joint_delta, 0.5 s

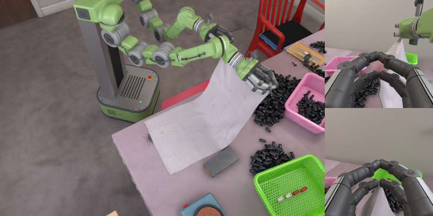R joints 18 65 39 28 152 62 -98, 835 -480 366, 88 -44 -18, -45 -89 0, 0, tips 18 -3 146, 18 6 148, -18 7 144, -18 -8 144. L joints -43 42 38 67 145 71 -101, 656 -253 336, 87 -49 -4, -49 -87 -1, 0, tips 18 3 146, 18 -6 147, -18 -7 144, -18 8 144. Torso joints 383. Camera 584 -1133 1087, -14 53 -84, 97 26 0

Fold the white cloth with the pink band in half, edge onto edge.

R558378613539457643448500t500533476i500452459m500461470r500540469 L444400469550480424571500t500466475i500547460m500540469r500460470
